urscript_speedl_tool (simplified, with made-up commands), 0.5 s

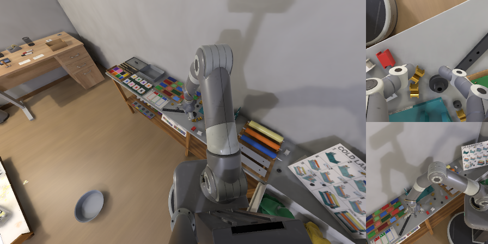R 40 817 590, 0 100 0, -42 0 91, 40, tips 0 -33 176, 30 125 157, 0 31 178, -30 123 159. Base. Camera 897, 0 84 54, 100 0 0

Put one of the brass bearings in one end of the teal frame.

speedl(in_tool([-0.072, -0.034, -0.026, 0.00, 0.00, 0.80]), a=5)
rq_move(188)
set_thumb([0.000, 0.000, 0.000])
set_index([0.000, 0.000, 0.000])
set_middle([0.000, 0.000, 0.000])
set_ring([0.000, 0.000, 0.000])
set_base([0.000, 0.000, 0.000])
